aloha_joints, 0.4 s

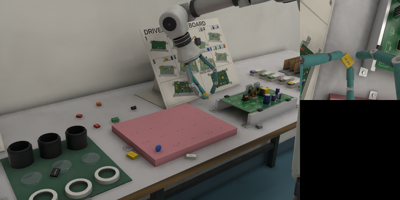R joints 95 73 -111 76 -98 94 39, 400 -597 41, -37 -24 -90, -78 60 16, 28, tips 0 -21 199, 17 9 199, -17 11 200. Torso joints 349. Base. Camera 47 425 457, 46 -80 -38, -87 -50 0
[1.654, 1.281, -1.939, 1.326, -1.717, 1.648, 0.683, 0.16, 0.000, -0.021, 0.199, 0.017, 0.009, 0.199, -0.017, 0.011, 0.200, 0.349, 0.000, 0.000, 0.000]

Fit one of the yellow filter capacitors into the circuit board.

[1.619, 1.276, -1.859, 1.289, -1.556, 1.579, 1.108, 0.14, 0.000, -0.020, 0.198, 0.017, 0.010, 0.198, -0.015, 0.008, 0.199, 0.349, 0.000, 0.000, 0.000]
